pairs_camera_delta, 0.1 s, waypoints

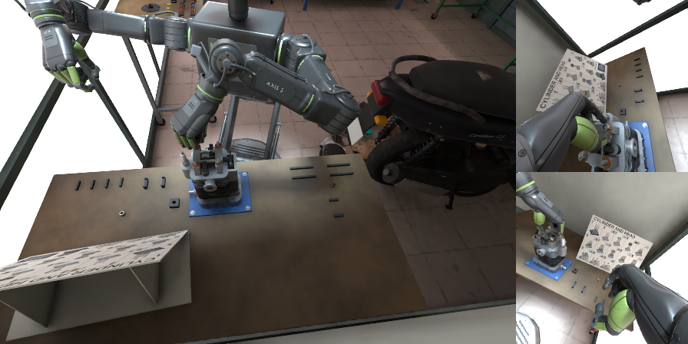R -415 -223 615, 22 52 83, 12 83 -55, 15, tips 17 26 107, 17 68 108, 7 43 74, -10 40 66, -21 39 59. L -161 -75 606, -2 55 83, 81 -48 34, 8, tips 16 -30 124, 16 -61 126, 7 -45 70, -10 -42 62, -22 -40 56. Base. Camera 1498, 3 -55 -83

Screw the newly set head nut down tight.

R: position x=+1 y=+0 z=+0 rotation rx=+0.0 ry=-0.1 rz=+0.0 grip=+1 thumb thumb_x=+0 thumb_y=+0 thumb_z=+0 index index_x=+0 index_y=+0 index_z=+0 middle middle_x=+0 middle_y=+0 middle_z=-1 ring ring_x=+0 ring_y=+0 ring_z=+0 little little_x=-1 little_y=+0 little_z=+0 | L: position x=+0 y=+0 z=+0 rotation rx=-0.1 ry=-0.2 rz=+0.0 grip=-8 thumb thumb_x=-1 thumb_y=-18 thumb_z=-4 index index_x=+2 index_y=+18 index_z=-5 middle middle_x=+0 middle_y=+0 middle_z=-1 ring ring_x=+0 ring_y=+0 ring_z=+0 little little_x=+0 little_y=+0 little_z=+0 | base forward=+0 left=+0 turn_left=+0.0
